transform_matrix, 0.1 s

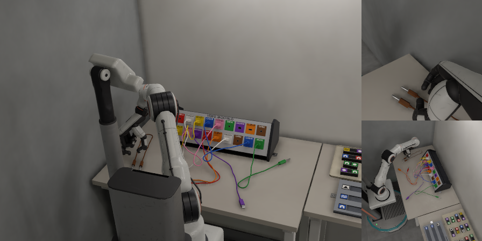R 464 410 39, -18 -26 -95, -36 92 -18, 12, tips 24 43 155, 25 91 157, 9 61 105, -14 57 94, -30 56 85. Base. Camera -1006 -510 1178, 79 36 -50, 38 -92 -7
matrix: -0.916 -0.357 -0.180 0.464 -0.307 0.917 -0.256 0.410 0.257 -0.179 -0.950 0.039; gripper: 0.012; thumb: 0.024 0.043 0.155; index: 0.025 0.091 0.157; middle: 0.009 0.061 0.105; ring: -0.014 0.057 0.094; little: -0.030 0.056 0.085
base: 0.000 0.000 0.000

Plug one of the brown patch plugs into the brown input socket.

matrix: -0.925 -0.326 -0.194 0.458 -0.282 0.934 -0.220 0.409 0.253 -0.149 -0.956 0.033; gripper: 0.013; thumb: 0.024 0.042 0.155; index: 0.025 0.091 0.156; middle: 0.009 0.062 0.105
